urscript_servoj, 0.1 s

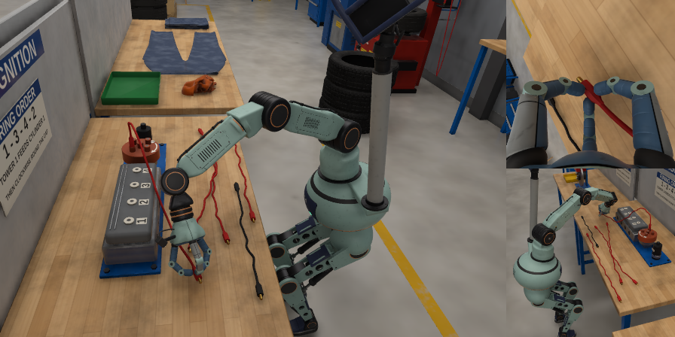R joints -29 49 58 36 62 82, 496 461 40, -20 57 -80, 26 -75 -61, 17, tips 0 -18 131, 14 6 132, -15 6 132. Torso joints 158. Base. Camera 514 1176 834, -17 -82 -54, -98 16 6
servoj([-0.5117, 0.8571, 1.0156, 0.6305, 1.0735, 1.4360])
rq_move(225)
set_thumb([0.000, -0.018, 0.131])
set_index([0.014, 0.006, 0.132])
set_middle([-0.015, 0.006, 0.132])
set_torso([0.158])
set_base([0.000, 0.000, 0.0000])

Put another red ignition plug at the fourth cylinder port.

servoj([-0.5110, 0.8500, 1.0073, 0.6259, 1.0881, 1.4468])
rq_move(252)
set_index([0.007, 0.004, 0.127])
set_middle([-0.008, 0.003, 0.128])
